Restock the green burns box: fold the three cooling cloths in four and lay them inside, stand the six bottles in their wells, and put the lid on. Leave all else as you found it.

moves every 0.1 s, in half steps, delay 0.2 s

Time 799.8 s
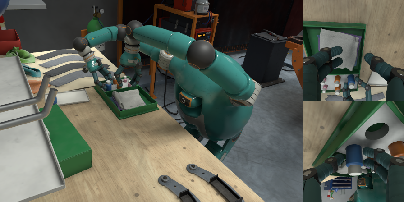C531 R457650538556580480535499594036t500473645i512525646m488528647e467604611 L485626498489599501414491450040t500529645i512472646m488472646e547571449

Rt500499500
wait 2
R495490504
R489480506t500499500i500501500
R481468505500500503500
R474460502501498504500t500498500i500502500m500502500
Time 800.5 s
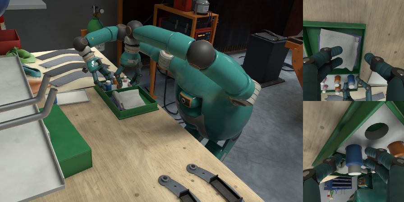C531 R456649538556580480535499594041t500471645i512528647m488529647e467604611 L485626498489599501414491450040t500529645i512472646m488472646e547571449

R465456497505498509500
R457458490505498514500i500502500
R455468484505498516500t500499500
R453478478508500519500t500499500m500501500
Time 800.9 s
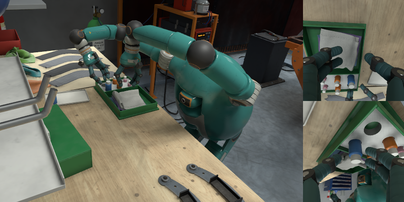C531 R450641539553583481534500594043t500469645i512530647m488530647e466603608 L485626498489599501414491450040t500529645i512472646m488472646e547571449

R448486475507500522500
R445488472507500522500t500499500i500501500m500501500
R444490467509500521500
R443492466509500521500t500499500m500501500
